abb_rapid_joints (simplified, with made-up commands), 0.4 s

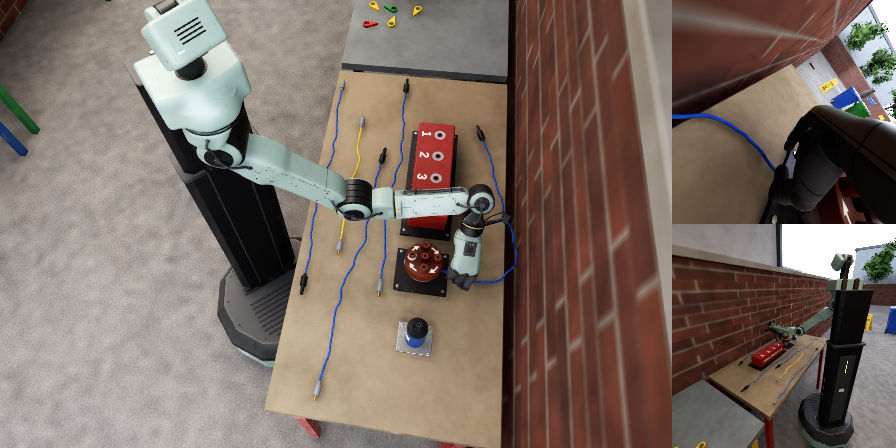R joints -56 42 56 -38 -108 80, 524 436 899, -13 -16 -98, 80 -60 0, 14, tips 22 33 129, 23 80 130, 8 53 89, -14 48 80. Torso joints 677. Base. Camera 893 -125 2345, -43 21 -88, 52 85 -6
MoveAbsJ [-55.7,42.4,55.8,-38.4,-107.7,80.0], v10, fine, tool0;
g_MoveTo 14.4;
Set_thumb [22.2,32.8,128.8];
Set_index [23.3,80.1,130.4];
Set_middle [8.1,52.6,89.4];
Set_ring [-13.8,48.3,79.9];
Set_torso [676.8];
Set_base [0.0,0.0,0.0];

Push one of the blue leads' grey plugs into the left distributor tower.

MoveAbsJ [-55.7,42.6,51.6,-37.6,-104.5,82.6], v60, fine, tool0;
g_MoveTo 14.5;
Set_thumb [22.2,32.9,128.8];
Set_middle [8.1,52.8,88.6];
Set_ring [-13.8,48.3,79.5];
